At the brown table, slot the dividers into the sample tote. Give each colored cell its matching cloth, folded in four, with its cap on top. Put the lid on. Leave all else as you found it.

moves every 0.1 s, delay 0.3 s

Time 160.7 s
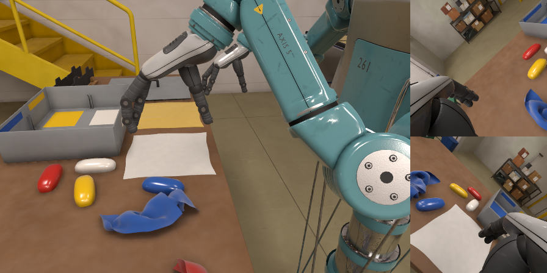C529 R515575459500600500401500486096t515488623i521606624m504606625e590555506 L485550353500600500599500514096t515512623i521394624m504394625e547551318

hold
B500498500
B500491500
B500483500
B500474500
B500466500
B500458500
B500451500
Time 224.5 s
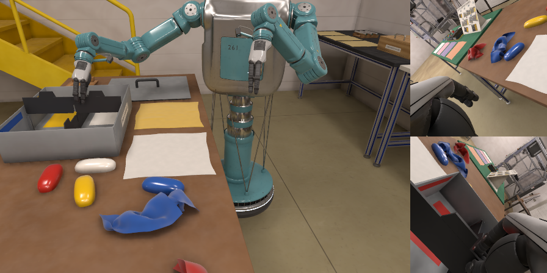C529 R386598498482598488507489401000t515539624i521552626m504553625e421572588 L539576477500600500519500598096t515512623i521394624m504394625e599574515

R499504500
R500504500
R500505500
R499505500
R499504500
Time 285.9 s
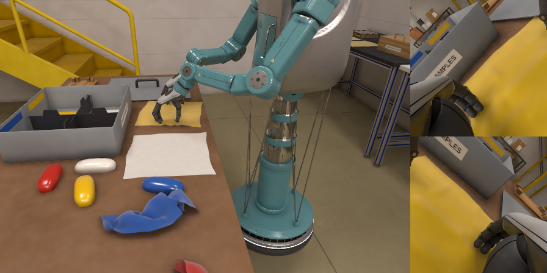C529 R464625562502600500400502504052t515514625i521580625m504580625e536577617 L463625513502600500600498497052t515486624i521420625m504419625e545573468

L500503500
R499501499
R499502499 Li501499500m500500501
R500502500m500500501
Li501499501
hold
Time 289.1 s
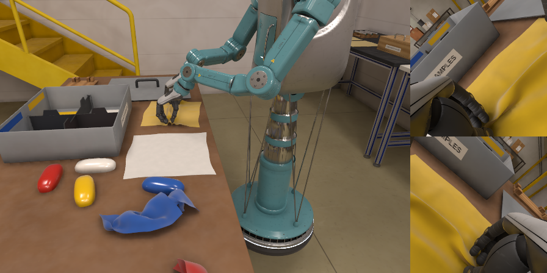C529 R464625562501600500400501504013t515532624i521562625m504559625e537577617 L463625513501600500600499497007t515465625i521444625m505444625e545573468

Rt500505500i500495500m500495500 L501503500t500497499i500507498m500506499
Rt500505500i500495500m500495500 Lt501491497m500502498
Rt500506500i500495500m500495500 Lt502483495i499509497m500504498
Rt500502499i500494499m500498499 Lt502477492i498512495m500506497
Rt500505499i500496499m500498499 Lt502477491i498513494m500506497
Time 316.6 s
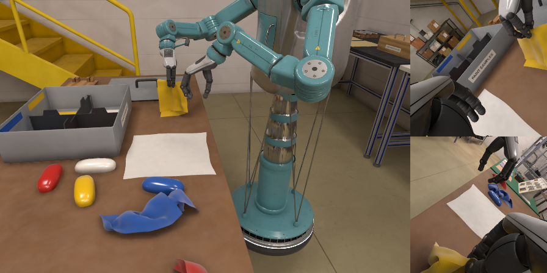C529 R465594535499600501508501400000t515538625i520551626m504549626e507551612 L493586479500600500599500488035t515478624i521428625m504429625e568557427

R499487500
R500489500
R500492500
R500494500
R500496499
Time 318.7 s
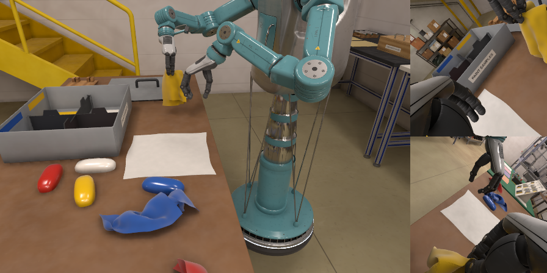C529 R465582535499600501507501400000t515538625i520551626m504549626e504547612 L493586479500600500599500488035t515478624i521428625m504429625e568557427

R492486501499510500500e497492505
R490483502499512499500
R489481503500513499500
R488482502500513500500 L500500500
R488484502500514500500
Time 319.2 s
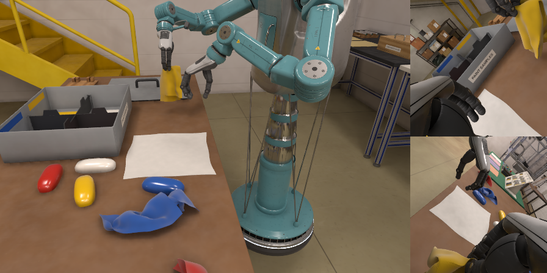C529 R462577535499600501494501400000t515538625i520551626m504549626e503544614 L493586479500600500599500488035t515478624i521428625m504429625e568557427

R488488502499514500500
R487492503500514500500
R487493503500514501500
R487494502500513501500
R487494502500513500500
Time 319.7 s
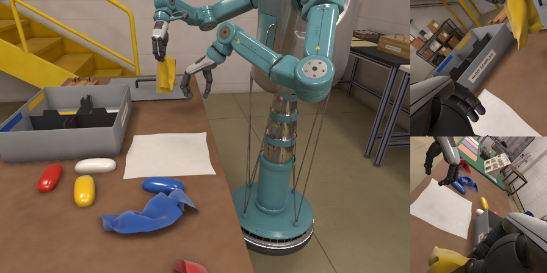C529 R456568536500600500470500405000t515538625i520551626m504549626e501540615 L493586479500600500599500488035t515478624i521428625m504429625e568557427

R487494502500514500500
R487494502500514500500
R487495502500514500500
R487494502500514500500
R487494502500514501500
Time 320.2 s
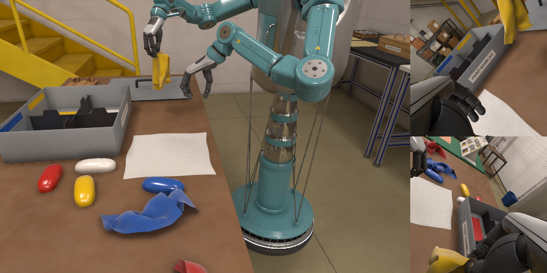C529 R449565538500600500447500415000t515538625i520551626m504549626e500538614 L493586479500600500599500488035t515478624i521428625m504429625e568557427

R487496502500514501500
R487498502500513500500
R486498502500513500500
R485499502500514500500
R485500502500514500500
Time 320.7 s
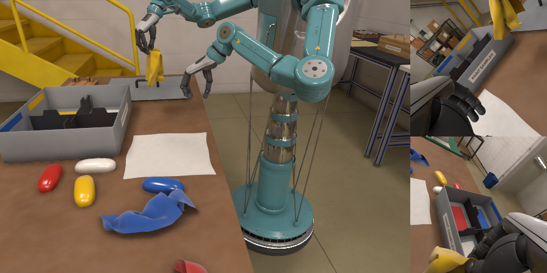C529 R442562539500600500427500431000t515538625i520551626m504548626e499537612 L493586479500600500599500488035t515478624i521428625m504429625e568557427

R485500502500514500500
R485500502501514501500
R485500501501514501500
R485500501500514501500
R485500501500513500500
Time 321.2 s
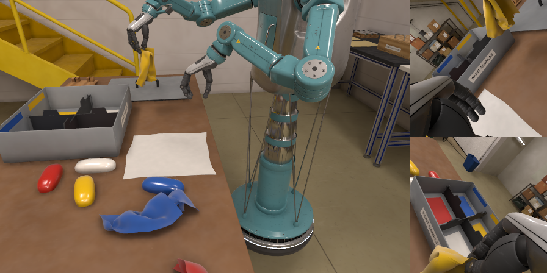C529 R434562540501600500413500451000t516538625i520551626m504548626e498535607 L493586479500600500599500488035t515478624i521428625m504429625e568557427

R486500502500512500500
R488499501500511500500
R490500501500509501500
R492500501500507501500
R494500501500505500500
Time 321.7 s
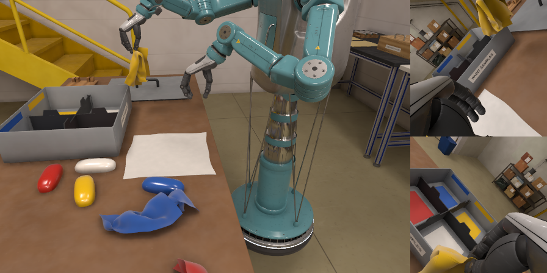C529 R427562541500600500404500474000t516538625i520551626m504548626e497531600 L493586479500600500599500488035t515478624i521428625m504429625e568557427

R496500500500504500500
R498500500
hold
hold
hold
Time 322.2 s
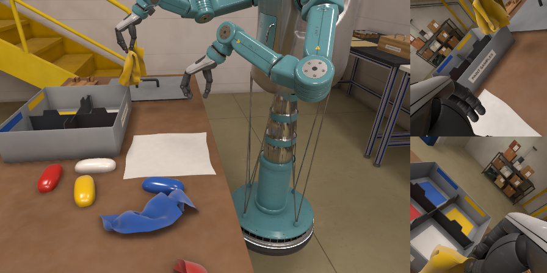C529 R423561541500600500401500486000t516538625i520551626m504548626e497529596 L493586479500600500599500488035t515478624i521428625m504429625e568557427

B504501500
B515505500
B530510500
B543513500
B549515500
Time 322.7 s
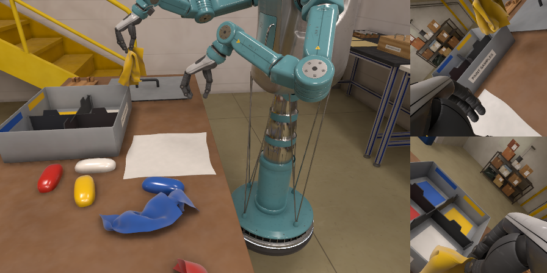C529 R422561541500600500401500486000t516538625i520551626m504548626e496529596 L493586479500600500599500488035t515478624i521428625m504429625e567557427

B549515500
B542514500
B530510500
B515505500
hold
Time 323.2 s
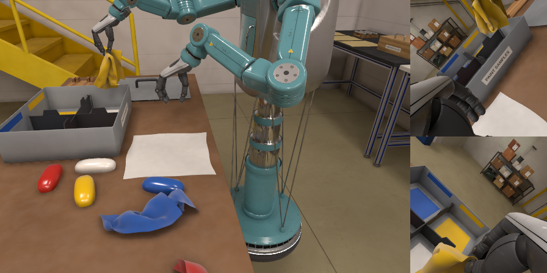C529 R401562532500600500401500486000t516538625i520551626m504548626e475529586 L471586470500600500599500488035t515478624i521428625m504429625e546557417

hold
hold
hold
hold
hold
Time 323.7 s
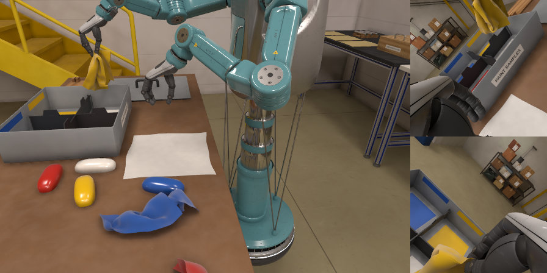C529 R393561528500600500401500486000t516538625i520551626m504548626e467529582 L464586466500600500599500488035t515478624i521428625m504429625e538556413

hold
hold
hold
hold
hold
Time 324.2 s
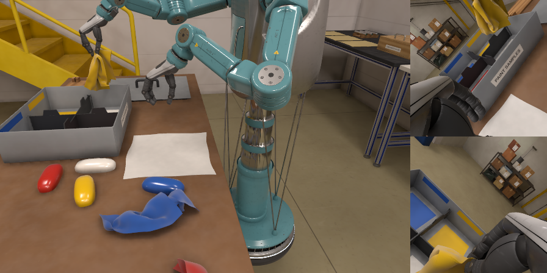C529 R393561528500600500401500486000t516538625i520551626m504548626e468529583 L464586466500600500599500488035t515478624i521428625m504429625e538557413

hold
hold
hold
hold
hold
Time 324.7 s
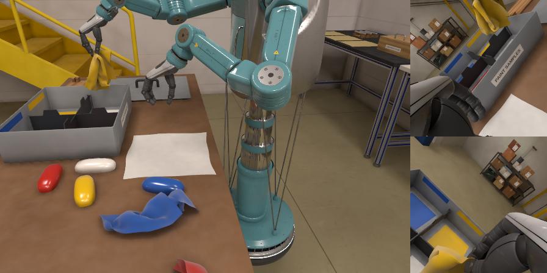C529 R393562528500600500401500486000t516538625i520551626m504548626e468529583 L464586466500600500599500488035t515478624i521428625m504429625e538557413

hold
hold
hold
hold
hold
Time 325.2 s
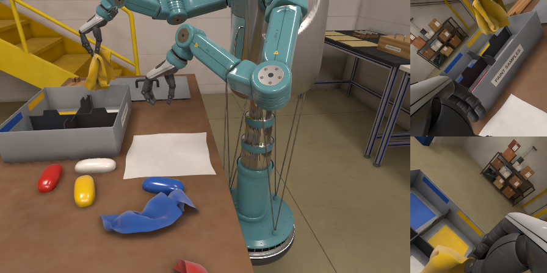C529 R393562528500600500401500486000t516538625i520551626m504548626e467529583 L464586466500600500599500488035t515478624i521428625m504429625e538557413

hold
hold
hold
hold
hold
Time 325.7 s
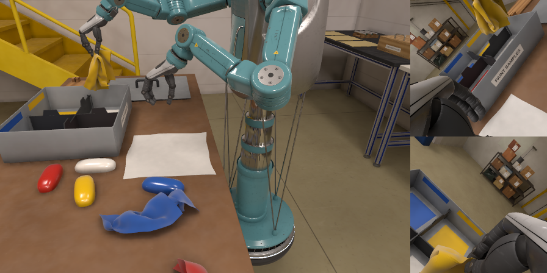C529 R393562528500600500401500486000t516538625i520551626m504548626e467529583 L464586466500600500599500488035t515478624i521428625m504429625e538557413

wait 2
R500500501
R500500502 B500500501
R500500503 B500500502
R500500504500501500500 B500500503
R500500505 B500500504
R500500506500501500500 B500500505
R500500507500501500500 B500500506
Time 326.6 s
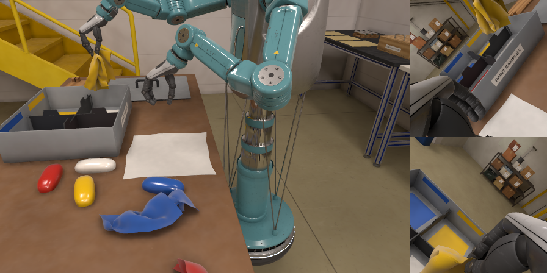C529 R393562528500600500401500486000t516538625i520551626m504548626e467530583 L464586466500600500599500488035t515478624i521428625m504429625e539557413

R500500508500502500500 B500500507
R499500509500502500500 B500500508
R499500510500502500500 B500500508
R500500511500502500500 B500500509
R500500512500502500500 B500500510
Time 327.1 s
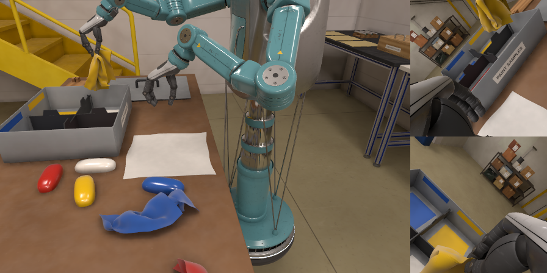C529 R393562528500600500401500486000t516538625i520551626m504548626e466530584 L465586464500600500600500490035t515478624i521428625m504429625e541557413

R500500513500502500500 B500500511
R500500514500502500500 B500500511
R499500515500503500500 B500500512
R499500516500503500500 B500500513
R500500517500503500500 B500500514
